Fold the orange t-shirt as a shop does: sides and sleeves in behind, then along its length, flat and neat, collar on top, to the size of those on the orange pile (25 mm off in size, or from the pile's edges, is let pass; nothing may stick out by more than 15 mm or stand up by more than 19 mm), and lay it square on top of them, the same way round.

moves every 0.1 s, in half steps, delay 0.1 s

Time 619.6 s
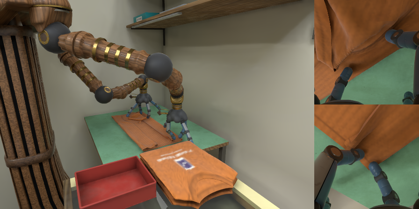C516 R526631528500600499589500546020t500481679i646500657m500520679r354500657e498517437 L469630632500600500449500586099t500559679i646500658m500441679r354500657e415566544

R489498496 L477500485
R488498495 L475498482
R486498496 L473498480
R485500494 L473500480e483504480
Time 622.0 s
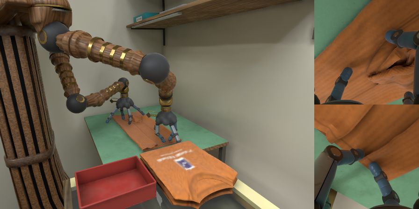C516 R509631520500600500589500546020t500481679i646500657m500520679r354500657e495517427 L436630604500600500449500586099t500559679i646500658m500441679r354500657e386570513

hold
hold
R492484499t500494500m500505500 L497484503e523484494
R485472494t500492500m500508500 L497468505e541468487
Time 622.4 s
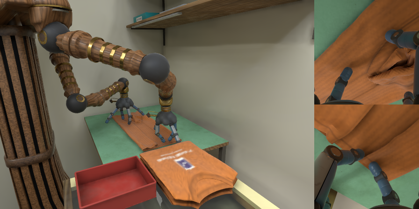C516 R509630520500600499589500546022t500479679i646500657m500521679r354500657e495516427 L436629604500600500449500586099t500559679i646500658m500441679r354500657e387569513

R481464492t500493500 L498460510e540470495
R477462491 L496460514e541472500
R474464490 L497466518e547468500
R470468489 L499472521e540478508
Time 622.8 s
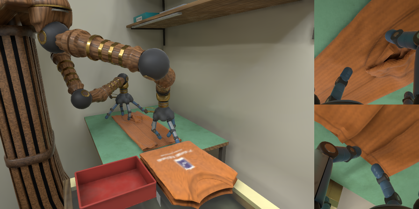C516 R505622518500600500589500546035t500472679i646500657m500528679r354500657e495511423 L436621607500600500449500586099t500559679i646500658m500441679r354500657e397562511

R466470484 L502478527e529494520
R463472484 L504482533e530498527
R461474481 L506484539e546484527
R458474477 L510484544e558472527
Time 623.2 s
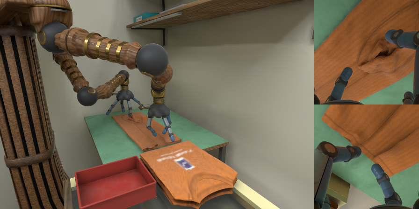C516 R497616514501600500589500546036t500472679i646500657m500528679r354500657e493508417 L438616614500600500450500586099t500559679i646500658m500441679r354500657e404559516

R458478477 L511486548e552480535
R458482475 L512490550e538494544
R457484476 L512492552e532502546
R458486477 L514494551e531502547
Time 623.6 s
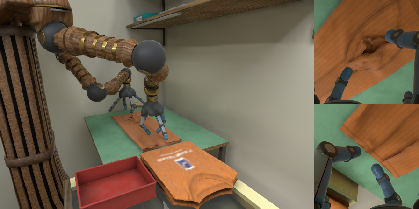C516 R489612508500600500589500546036t500472679i646500657m500528679r354500657e491506411 L441614624500600500449500586099t500559679i646500658m500441679r354500657e414557525

R462492479 L514496548e526500544
R468496480 L512498542e521500538
R478498489 L505498525
R490498498
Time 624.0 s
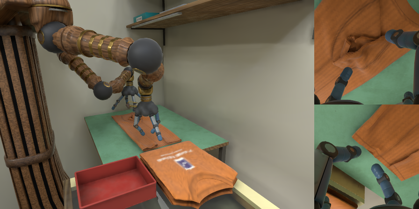C516 R482611504500600500589500546036t500472679i646500657m500528679r354500657e488505407 L443614633499600500449500586099t500559679i646500658m500441679r354500657e419557533

hold
hold
R498498501 L507510505
L516524510499500498500
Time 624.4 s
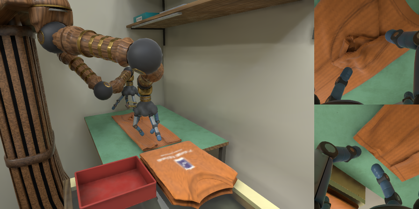C516 R482611504500600500589500546036t500472679i646500657m500528679r354500657e488505407 L444614633500600500449500586099t500559679i646500658m500441679r354500657e418557533

L523532515496500498500
L526536515
L527536514499500498500e512498521
L526536515497500497500
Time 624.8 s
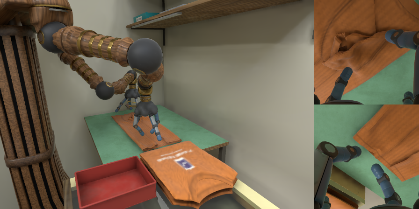C516 R482611505500600499589500546036t500472679i646500657m500528679r354500657e488505408 L450622636500600498449502586099t500559679i646500658m500441679r354500657e421558538

L521530513
L517524512
L511514507500500497500
hold
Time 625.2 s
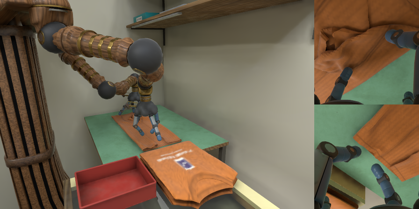C516 R482611505500600499589500546036t500472679i646500657m500528679r354500657e488505407 L455628638501600496449504586099t500559679i646500658m500441679r354500657e422558541

hold
hold
hold
L498506501
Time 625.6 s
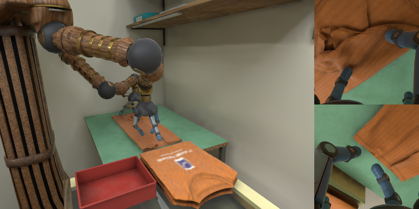C516 R482611504500600499589500546036t500472679i646500657m500528679r354500657e488505407 L455628638502600497449504586099t500559679i646500658m500441679r354500657e422558541

L498514501
L498516501
L500514503
hold
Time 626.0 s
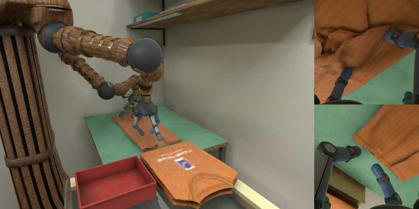C516 R482611504500600499589500546036t500472679i646500657m500528679r354500657e488505407 L455631638502600497449504586099t500559679i646500658m500441679r354500657e421559542

hold
hold
hold
L501500502
L507500505
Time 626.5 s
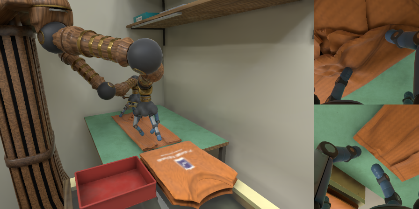C516 R482611504500600499589500546036t500472679i646500657m500528679r354500657e488505407 L455631638502600497449504586099t500559679i646500658m500441679r354500657e421559542

L509500508e513490513
L512498508
L514498507
L513498510
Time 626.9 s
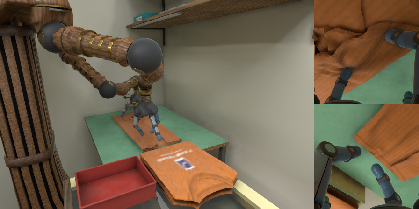C516 R482611504500600499589500546036t500472679i646500657m500528679r354500657e488505407 L458631640502600496450504586099t500559679i646500658m500441679r354500657e423558544

L512498511
L510500510
L511500507
L508498506
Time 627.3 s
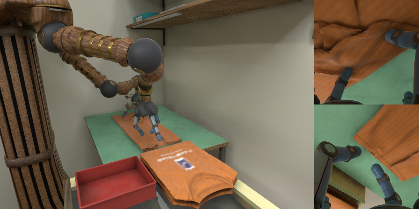C516 R482611504500600499589500546036t500472679i646500657m500528679r354500657e488505407 L461631642502600496449504586099t500559679i646500658m500441679r354500657e424557547

hold
L498500501
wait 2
L501500502
L504500505
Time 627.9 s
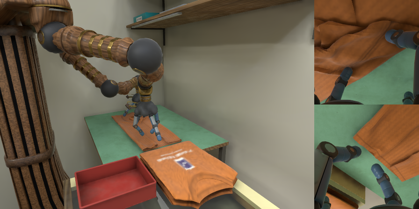C516 R482611504500600499589500546036t500472679i646500657m500528679r354500657e488505407 L462631642502600497449504586099t500559679i646500658m500441679r354500657e425557547

L506498508
L509498508
L512498508
L510498510
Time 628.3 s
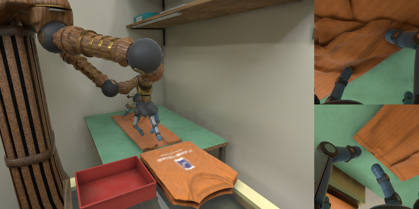C516 R482611504500600499589500546036t500472679i646500657m500528679r354500657e488505407 L464632643502600496449504586099t500559679i646500658m500441679r354500657e426557549

L509500508e513490513
L509500508
L508498506
L505498506
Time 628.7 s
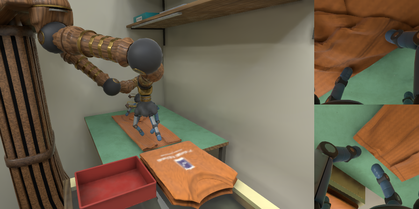C516 R482611504500600499589500546036t500472679i646500657m500528679r354500657e488505407 L467632645502600496449504586099t500559679i646500658m500441679r354500657e428555551

hold
L498500501
hold
hold
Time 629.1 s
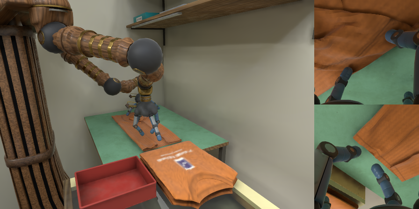C516 R482611504500600499589500546036t500472679i646500657m500528679r354500657e488505407 L468632646502600496449504586099t500559679i646500658m500441679r354500657e428555551

hold
hold
L498484501501500502500t500498500m500502500
L498470501504500502500t500493500m500507500
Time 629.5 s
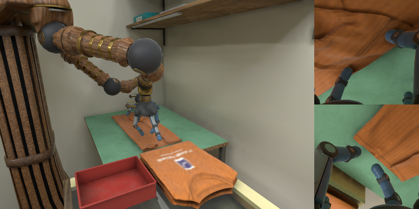C516 R482611504500600499589500546036t500472679i646500657m500528679r354500657e488505407 L468631646502600497449504586099t500559679i646500658m500441679r354500657e428555551

L497464500504500502500t500488500m500512500
L495464497504500502500t500488500m500512500
L487464490t500488500m500512500e502490483
L478466482t500488500m500512500e499492477
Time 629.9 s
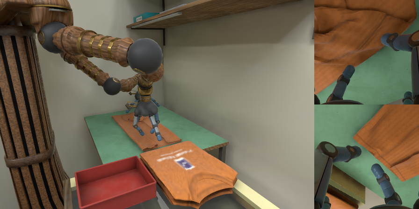C516 R482611504500600499589500546036t500472679i646500657m500528679r354500657e488505407 L467624645500600500449500586075t500547679i646500658m500452679r354500657e428554548

L467470475t500488500m500513500e493498472
L460474471t500497499m500505498e486502467
L459482469t500491497i496500504m500513495r504500504e485504469
L460490471t500497500i501500500m500504500r499500500e481508471
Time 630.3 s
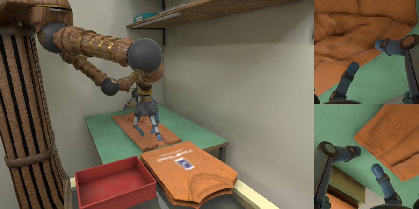C516 R482611504500600499589500546036t500472679i646500657m500528679r354500657e488505407 L460617639501600500449500586051t500536678i646500658m500464678r354500657e425554540

L459496472t500495499i498500502m500506499r502500502e480510472
L460496471t500492497i495500504m500511496r506500505e480508472
L462498472t500501500i501500499m500499500r499500499e480508472
L462498472t500498499i502500498m500504499r501500501e481506474
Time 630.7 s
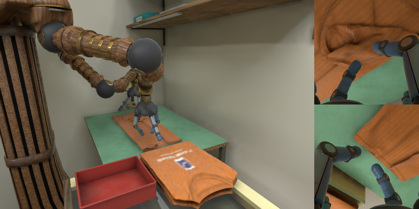C516 R482611504500600499589500546036t500472679i646500657m500528679r354500657e488505408 L452616633501600500449500586032t500527676i639500663m500475675r358500661e419556533

L463498474t500505503i505500496m500493504r496500496e481506474
L464498475i505500496m500495503e481506477
L465498477e482504478
L471498480i504500497e485502481
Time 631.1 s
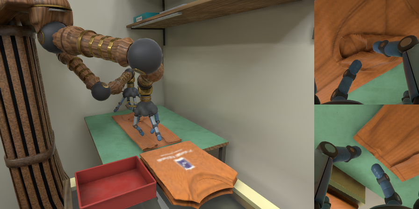C516 R482611504500600499589500546036t500472679i646500657m500528679r354500657e488505408 L444616627501600500449500586042t500531679i643500660m500469678r355500658e415558527

L483500488t500501500e492502491
L493500498
hold
hold
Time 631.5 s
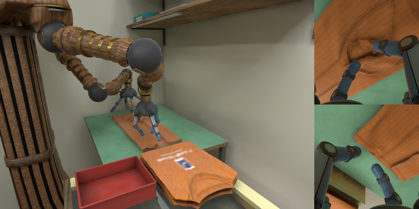C516 R482611504500600499589500546036t500472679i646500657m500528679r354500657e488505408 L442616625500600500449500586044t500532679i645500658m500468679r354500657e413558526

L496512498
L495524494
L494532492
L492538491e487506490
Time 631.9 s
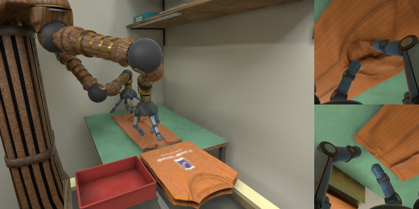C516 R482611504500600499589500546036t500472679i646500657m500528679r354500657e488505408 L441620624500600500449500586044t500532679i645500659m500468679r354500657e411560525

L492540491e487506490
L494538489e485508491
L494534492e486508493
L494528492e491506495
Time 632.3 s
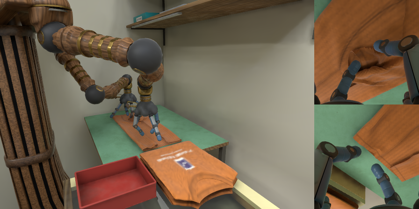C516 R482611504500600499589500546036t500472679i646500657m500528679r354500657e488505408 L440628622500600500449500586044t500532679i645500659m500468679r354500657e408561523

L495516497
hold
hold
Lt500498500m500503500
Lt500495500m500505500
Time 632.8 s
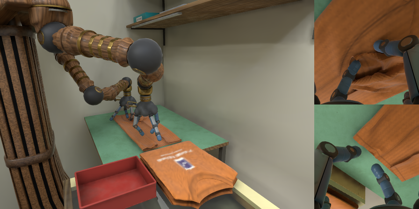C516 R482611504500600499589500546036t500472679i646500657m500528679r354500657e488505408 L440631621500600500449500586044t500532679i645500659m500469679r354500657e407562522

hold
Lt500495500m500505500
Lt500495500m500505500
Lt500495500m500505500
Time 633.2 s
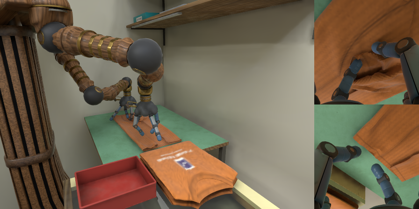C516 R482611504500600499589500546036t500472679i646500657m500528679r354500657e488505408 L440631621500600500449500586031t500525679i645500659m500475679r354500657e407562522

Lt500495500m500505500
Lt500495500m500505500
Lt500495500m500506500
Lt500495500m500506500
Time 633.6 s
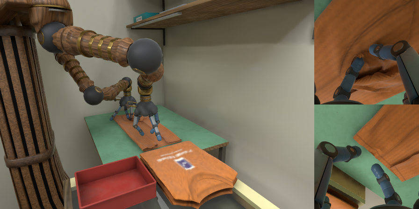C516 R482611504500600499589500546036t500472679i646500657m500528679r354500657e488505408 L440631621500600500449500586019t500519679i645500659m500480679r354500657e407562522

Lt500495500m500506499
Lt500495500m500506499
Lt500495500m500506500
Lt500495500m500505500
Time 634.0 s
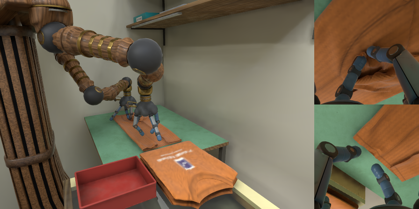C516 R482611504500600499589500546036t500472679i646500657m500528679r354500657e488505408 L440631621500600500449500586006t500513679i645500659m500487679r354500657e407562522

Lt500495500m500505500
Lt500495500m500507501
Lt500494499m500508501
Lt500492500m500510499
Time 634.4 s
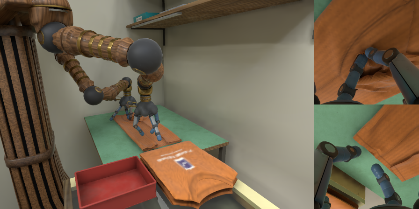C516 R482611504500600499589500546036t500472679i646500657m500528679r354500657e488505408 L440631621500600500449500586000t500509680i645500659m500490683r354500657e407562522

Lt500492498m500510495r500500501
Lt500489493i498500502m500521490r503500503
Lt500483488i494500505m500527484r508500506
Lt500481487i491500508m500529483r508500506
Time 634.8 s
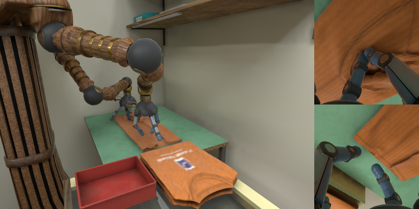C516 R482611504500600499589500546036t500472679i646500657m500528679r354500657e488505408 L440631621500600500449500586000t500507681i643500661m500494682r357500660e407562522

Li491500507r508500506
Li492500506r508500506
Li494500504r508500505
Lr508500505
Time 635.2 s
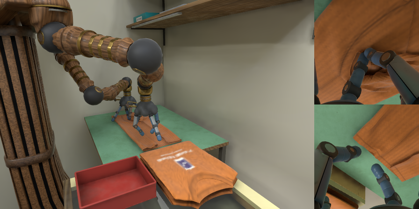C516 R482611504500600499589500546036t500472679i646500657m500528679r354500657e488505408 L440631621500600500449500586000t500507680i629500671m500494682r368500668e407562522

Li500500499r508500505
Lr508500504
Li503500498r508500504
Lr507500504
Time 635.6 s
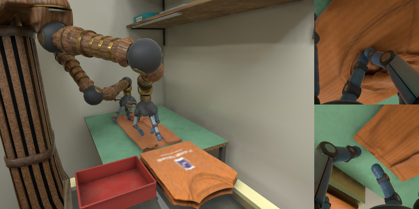C516 R482611504500600499589500546036t500472679i646500657m500528679r354500657e488505408 L440631621500600500449500586000t500507680i624500674m500494682r378500673e407562522

hold
Lr505500503
hold
hold
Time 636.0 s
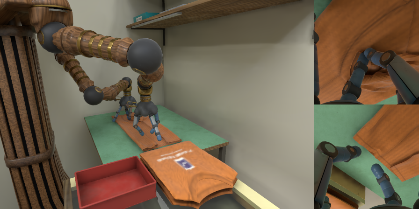C516 R482611504500600499589500546036t500472679i646500657m500528679r354500657e488505408 L440631621500600500449500586000t500507680i625500674m500494682r383500677e407562522

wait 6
L494494499
L492488499
L489484499
L489482499
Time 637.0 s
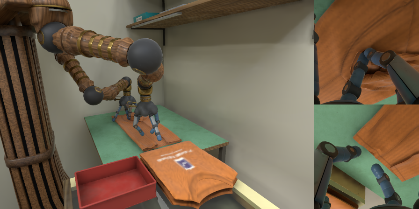C516 R482611504500600499589500546036t500472679i646500657m500528679r354500657e488505408 L439630621500600500449500586000t500507680i625500674m500494682r384500677e407561522

L489480499
L489480499
L489482499
L489488499
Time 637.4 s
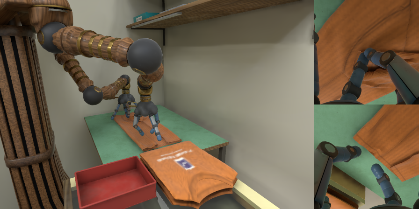C516 R482611504500600499589500546036t500472679i646500657m500528679r354500657e488505408 L437626620500600500449500586000t500507680i625500674m500494682r384500677e407561521

L493494501t500499498i509500494m500500497r491500495
Li514500490r482500490
L498498501i516500488r479500487
Lt500496498m500505496r484500490
